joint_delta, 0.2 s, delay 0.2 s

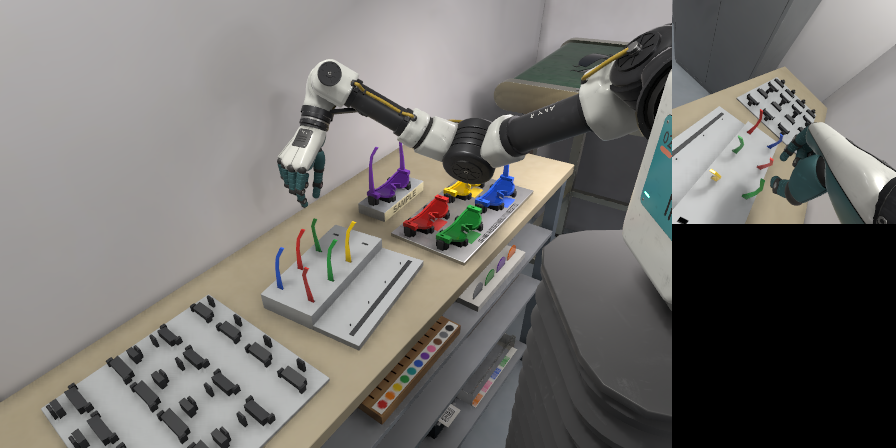R joints 40 35 81 68 -103 -54, 528 -364 200, 2 3 -100, 46 89 3, 14, tips 15 27 124, 15 67 126, 6 44 74, -10 40 66, -21 39 59. Torso joints 433. Base. Camera 357 454 697, 12 -82 -56, -99 -9 -9

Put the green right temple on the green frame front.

R492503496501509494499t500500500i500500500m500500500l500500499 B500500500
